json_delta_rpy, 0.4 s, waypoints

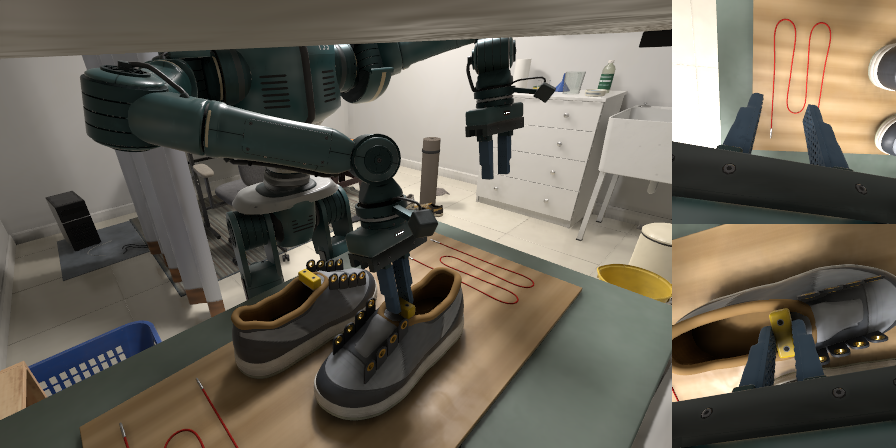R 536 -80 122, 24 5 -97, 15 -99 -1, 18. L 446 246 225, 20 -1 -98, 0 -100 1, 40. Base. Camera 832 -354 447, -77 46 -45, 53 85 -6

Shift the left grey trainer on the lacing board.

{"right": {"position": {"x": 1.7, "y": -1.2, "z": 18.9}, "rotation": {"roll": 0.0, "pitch": 0.0, "yaw": -0.6}, "grip": 0.00}, "left": {"position": {"x": -0.1, "y": 0.0, "z": 0.1}}, "base": {"forward": -0.2, "left": -0.1, "turn_left": 0.0}}
